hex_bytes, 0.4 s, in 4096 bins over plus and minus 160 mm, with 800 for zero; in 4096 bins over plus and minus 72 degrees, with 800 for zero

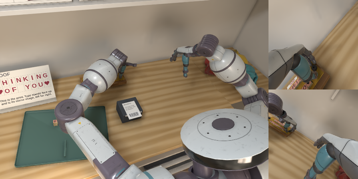R 356 772 949, 0 100 0, -39 0 92, 119, tips 21 -14 152, 30 130 154, 6 130 155. L 27 970 1061, 1 100 1, -3 1 -100, 29, tips 21 -34 153, 34 -82 154, 9 -83 155. Base. Camera 1018, 9 72 69, 99 -12 0

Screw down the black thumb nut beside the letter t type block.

80080080080080080000080080080080080080080080080080D7F78038007F33BEC0F800800800800800800800800800800800800
